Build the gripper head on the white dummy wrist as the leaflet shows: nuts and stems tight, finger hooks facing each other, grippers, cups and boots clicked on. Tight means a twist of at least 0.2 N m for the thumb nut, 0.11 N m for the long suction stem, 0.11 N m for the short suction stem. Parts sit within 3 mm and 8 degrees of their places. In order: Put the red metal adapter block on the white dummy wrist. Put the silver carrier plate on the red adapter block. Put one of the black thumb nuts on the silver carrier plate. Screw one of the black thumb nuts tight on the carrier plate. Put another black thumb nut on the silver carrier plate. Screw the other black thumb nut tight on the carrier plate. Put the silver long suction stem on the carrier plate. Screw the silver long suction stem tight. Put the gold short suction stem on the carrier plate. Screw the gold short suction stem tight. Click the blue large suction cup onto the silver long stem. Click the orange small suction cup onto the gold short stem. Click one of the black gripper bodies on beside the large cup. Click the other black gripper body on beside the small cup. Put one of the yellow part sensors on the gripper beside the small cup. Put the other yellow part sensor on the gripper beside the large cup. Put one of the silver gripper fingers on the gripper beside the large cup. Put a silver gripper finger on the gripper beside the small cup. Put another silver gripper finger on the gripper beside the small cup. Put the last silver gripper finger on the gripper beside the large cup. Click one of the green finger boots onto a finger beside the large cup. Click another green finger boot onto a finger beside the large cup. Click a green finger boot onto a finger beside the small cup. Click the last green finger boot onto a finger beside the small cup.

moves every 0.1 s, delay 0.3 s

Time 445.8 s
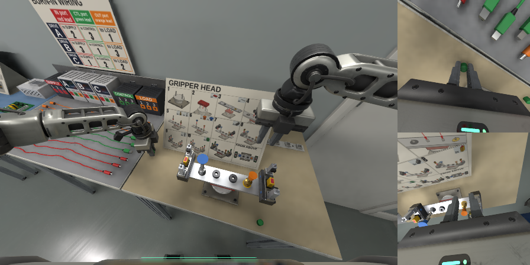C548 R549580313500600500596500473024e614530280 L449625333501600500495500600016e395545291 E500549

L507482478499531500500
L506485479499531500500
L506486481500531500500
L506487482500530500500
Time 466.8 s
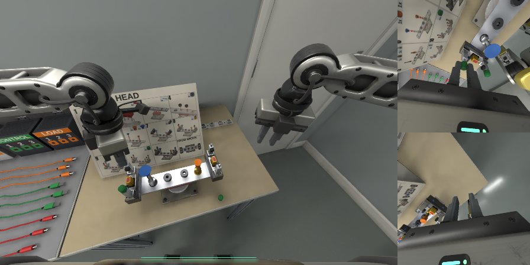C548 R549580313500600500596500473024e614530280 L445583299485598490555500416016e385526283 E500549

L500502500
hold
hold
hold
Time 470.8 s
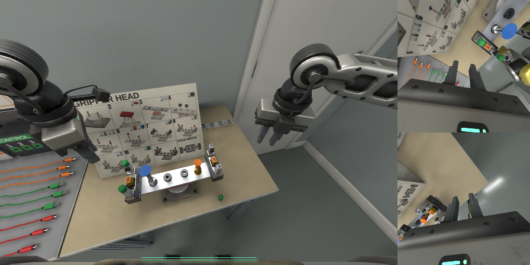C548 R549580313500600500596500473024e614530280 L428574299497600498560500420027e373526262 E500549

L449484499512492488500e506515441
L450484500513492488500e510516452
L450484500513492488500e510514463
L449484500513492489500e510512471
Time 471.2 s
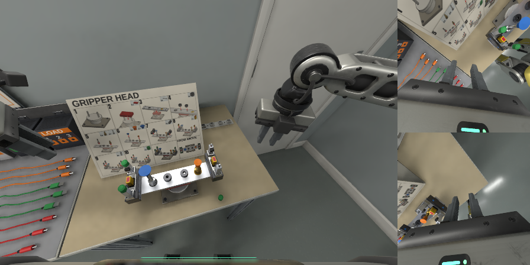C548 R549580313500600500596500473024e614530280 L406567298516598514569500427034e369530230 E500549

L449483500513492489500e508511480
L448483500513492490500e506509488
L448484499513492491500e503508495
L450484499512493493500e500505502
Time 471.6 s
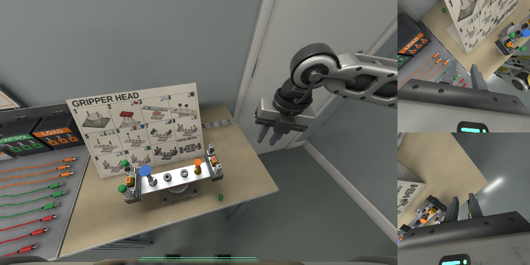C548 R549580313500600500596500473024e614530280 L384560299530588536577500436034e373536213 E500549

L453485499510494494500
L462487500507496496500
L472491499505497497500
L486495500
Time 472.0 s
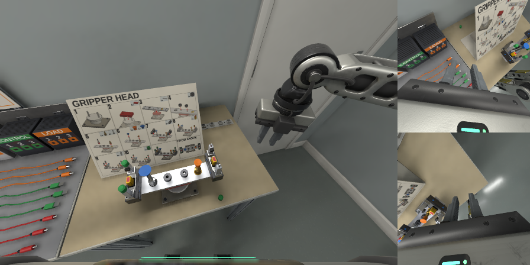C548 R549580313500600500596500473024e614530280 L362552298536575555583500445034e374540210 E500549

L496499500
hold
hold
L500500500 B500500497
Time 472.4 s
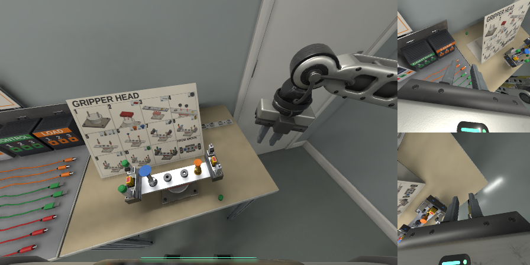C548 R549580313500600500596500473024e614530280 L352549298537570561585500448034e373539213 E500549

B500500487
B500500472
R501498500 L501497501 B500500458
L501497502 B500500446
R501499500 B500500437
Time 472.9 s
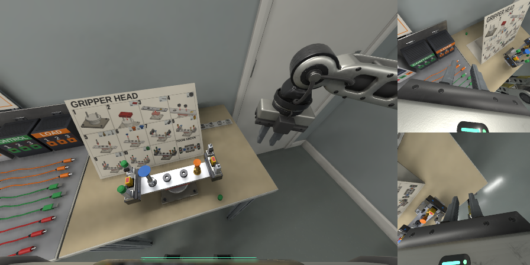C548 R549580313500600500596500473024e614530280 L352549298537570561585500448034e373539213 E500549

L501501501 B500500430
B500500427
B500500427
R500500499 B500500431
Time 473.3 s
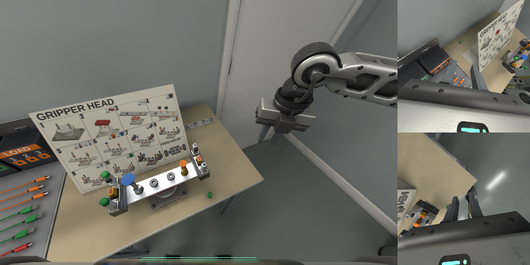C548 R550579313500600500596500473024e614530280 L352549298537571560585500448034e373538213 E500549

B500500438
B500500447
B500500458
L499500499 B500500471
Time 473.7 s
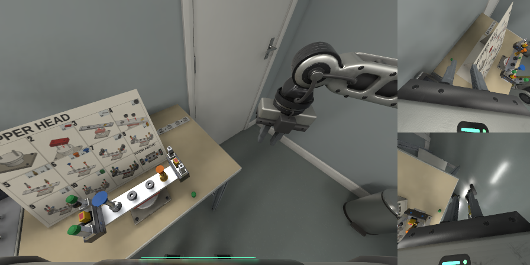C548 R550579313500600500596500473024e614530280 L352549299537571560585500448034e373538213 E500549

R499500501 B500500486
R499502501 L499502498
hold
hold
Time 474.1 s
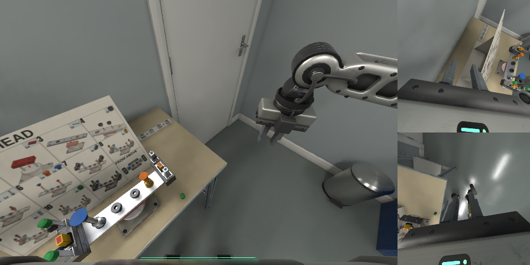C548 R550579313500600500596500473024e614530280 L352549298537571560585500448034e373538213 E500549

hold
L495508504500508500500
L489520509500515500500
L485532513500515500500
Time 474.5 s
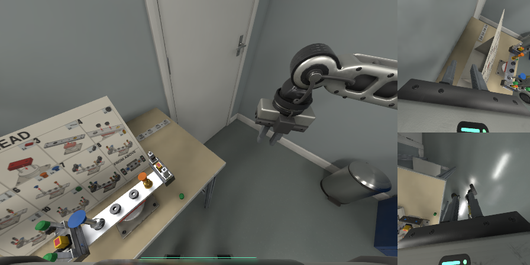C548 R549580313500600500596500473024e614530280 L352549298537571560585500448034e373538213 E500549

L484540514500510500500
L485545513499502501500
L486547512499494502500
L488547509498487502500e501505497
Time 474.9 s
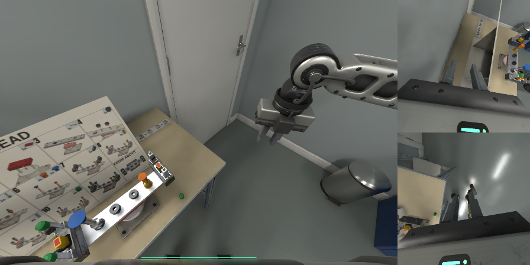C548 R550580313500600500596500473024e614530280 L348557301547570554576500435034e371536220 E500549

L490546508498483502500e503508490
L494541506499483502500
L497535504499484501500
L499530503500486500500
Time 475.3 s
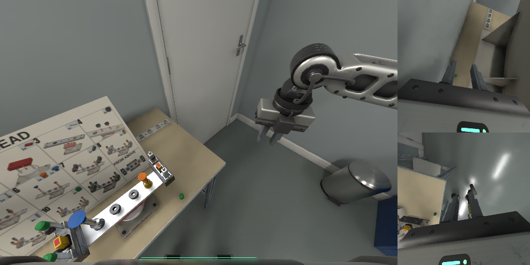C548 R549580313500600500596500473024e614530280 L342577307543572555579499439034e370535225 E500549

L500528502500487500500
L501528501501488500500
L501527501503489499500
L502524501504490499500e503511493
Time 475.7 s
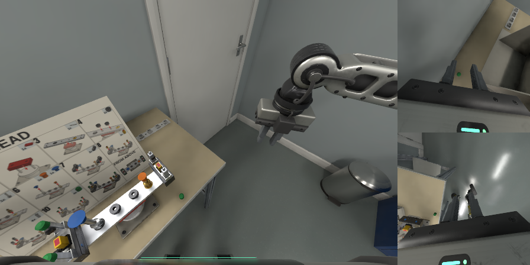C548 R549580313500600500596500473024e614530280 L341593309528574562591500459034e370537221 E500549

L503520500504492499500
L502511500
L500503500501499500500
hold
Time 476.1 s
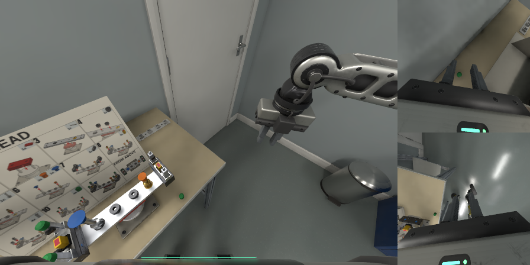C548 R550580313500600500596500473024e614530280 L341605309518571568597500475034e372540218 E500549

hold
hold
hold
hold
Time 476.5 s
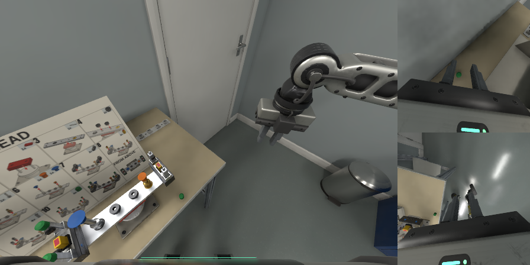C548 R549580313500600500596500473024e614530280 L341608309516569570598500478034e372541217 E500549

Le499496502
Le498490503
Le497486505
Le497485506
Le497486507
Le498487506
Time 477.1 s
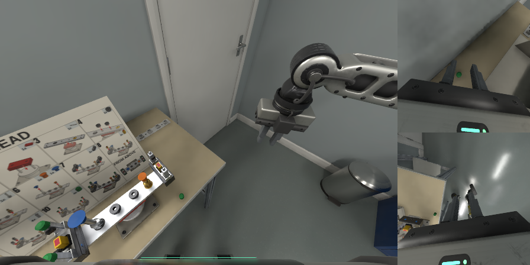C548 R549580313500600500596500473024e614530280 L341608309516569570598500478034e372540218 E500549

Le498488507
Le498488507
L500500500e498489507
Le499491507
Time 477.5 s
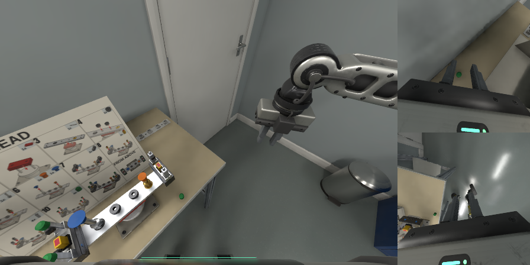C548 R549580313500600500596500473024e614530280 L341608309516569570598500478034e370534221 E500549

Le499491507
Le499492507
Le499492507
hold
